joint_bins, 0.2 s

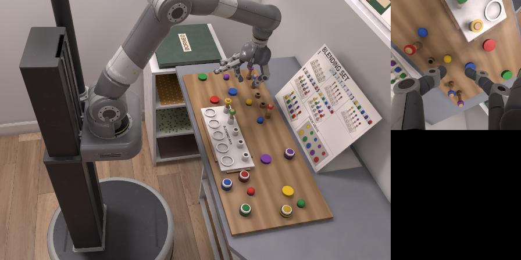R joints -6 25 16 92 -27 78 -149, 585 186 148, -5 2 -100, -87 50 5, 36, tips 0 -31 176, 30 124 158, 0 28 178, -30 122 160. Torso joints 693. Base. Camera 179 -943 1098, 13 67 -73, 99 -12 7

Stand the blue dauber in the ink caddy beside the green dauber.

116 145 129 101 119 140 134 59 128 128 128 128 128 128 128 128 128 128 127 128 128 128 128 128
